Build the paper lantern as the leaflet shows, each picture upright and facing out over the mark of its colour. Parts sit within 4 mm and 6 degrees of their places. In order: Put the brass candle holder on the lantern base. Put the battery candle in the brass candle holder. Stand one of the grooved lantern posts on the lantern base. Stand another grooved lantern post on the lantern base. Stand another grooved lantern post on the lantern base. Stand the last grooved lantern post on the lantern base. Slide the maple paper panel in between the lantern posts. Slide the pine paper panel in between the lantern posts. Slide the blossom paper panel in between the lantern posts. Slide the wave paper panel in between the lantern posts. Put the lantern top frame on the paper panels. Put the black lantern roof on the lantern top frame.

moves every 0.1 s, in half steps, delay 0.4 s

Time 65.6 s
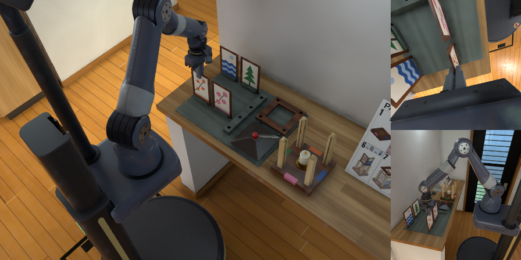C551 R476790550496600497431496428003e453670497

R504456498
R516440497500490500500
R534434496500478500500
R567438490500464500500
R597446484500452500500
R615456483502442500500
R621458480502434498500
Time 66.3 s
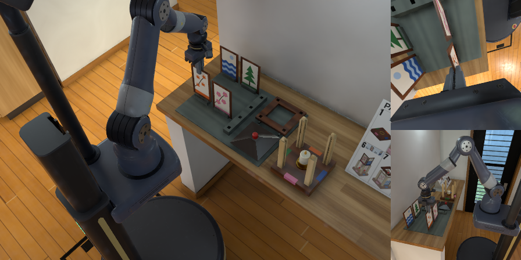C551 R478781551496600497435495424003e453666492

R619460481500430498500
R619462481500426500500
R621462474502422500500
R618462469502422500500
R610460459502422498500
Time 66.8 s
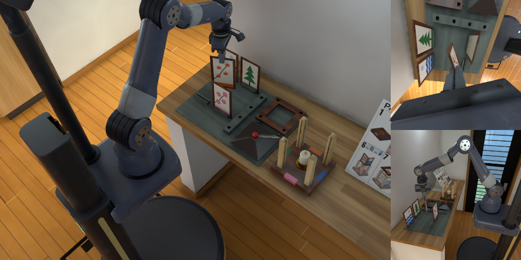C551 R507767547498600497481496402003e464668488

R605460449502420498500
R594460438502422500500
R588460430500422500500
R579460419500422500500
R571458409500420500500
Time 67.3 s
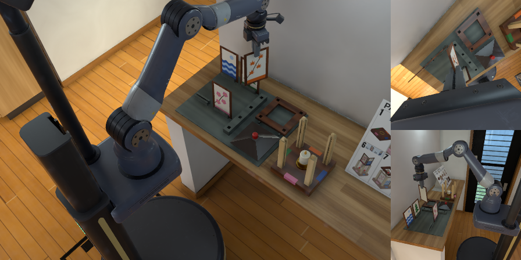C551 R538757539501600498551498414003e478675484

R562460400500420500500
R552462395500422500500
R543462387500424500500
R539460381500426502500
R537462383500430502500
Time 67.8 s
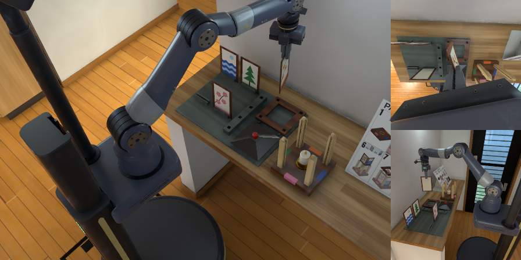C551 R561746518501600499596498471003e488678474

R537468381500432500500
R535472384500438500500
R533478390498446500500
R525500418498460500500
R517518447500472500500
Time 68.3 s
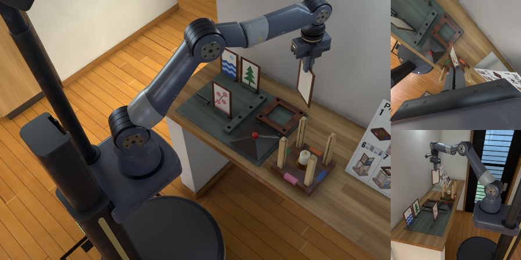C551 R572736488500600501592499539003e492676459

R508526471500486500500
R501526488
R500516498
R500506498
R500502498
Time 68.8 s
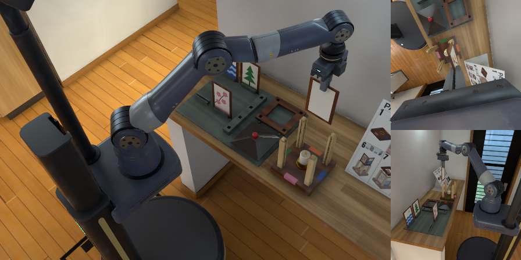C551 R579735466500600500570500571003e496679451

hold
hold
hold
R501504492500498500500
R501510488500496500500
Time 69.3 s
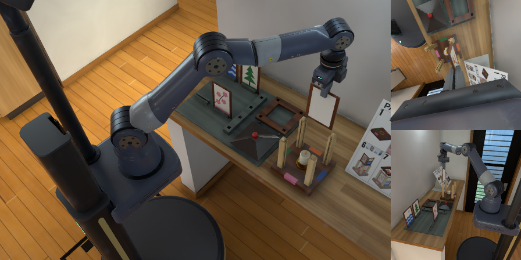C551 R579739466500600500570500571003e496678451

R501516490
R502516494
R500512496
hold
R500500498
hold
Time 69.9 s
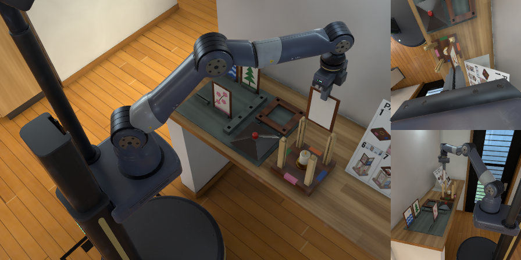C551 R579742464500600500569500573003e496679450

hold
hold
hold
R500500496500502500500
R502504496
R502508496
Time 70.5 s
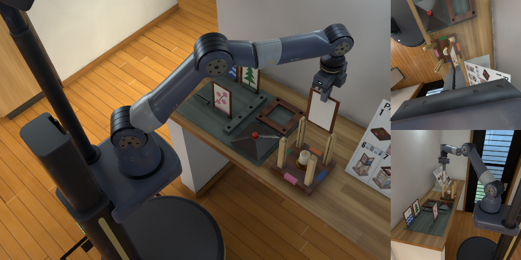C551 R579743464500600500569500573003e496679450

R500510498
R500510498
R500508498
R500506496
hold
hold
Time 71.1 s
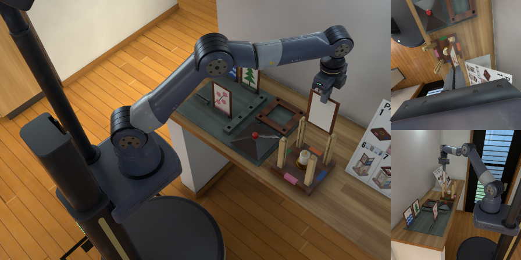C551 R579745464500600500569500572003e496679450

R500518498
R500540498
R500562498
R500574498
R500586498
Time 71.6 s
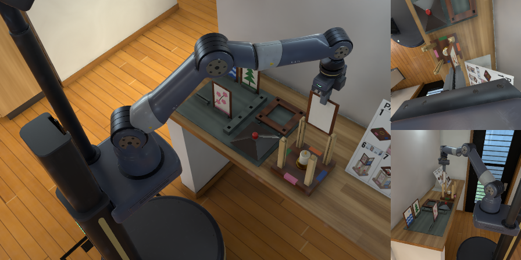C551 R579746464500600500569500572003e496679451

R500592498
R500588498
R500582498
R498564498
R498548498500500498517
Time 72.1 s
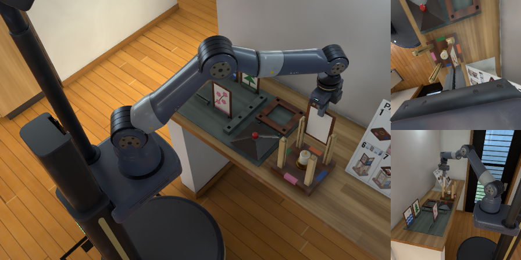C551 R579765464500600500569500572003e500684451

R500524498
R502506496
R500500496
hold
R500498498
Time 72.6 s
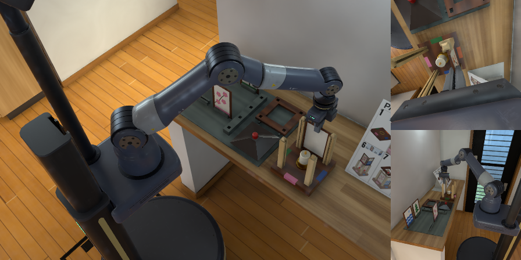C551 R579784465501600499569500572011e503689452

hold
hold
hold
R500480498
R500460498
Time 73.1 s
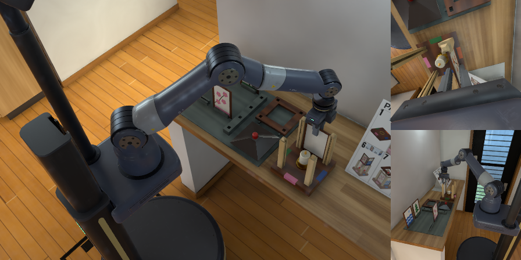C551 R579784465501600499569500572020e503689452

R496446502
R493444512500500502506
R479454541
R462472572
R452484593
R446490604
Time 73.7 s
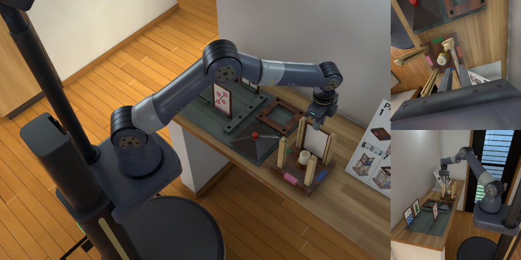C551 R578774466501600499569500572023e500685452

R443496608500500502500
R443498608
R445500608500500502500
R445500608500498502500
R445500610500498502500
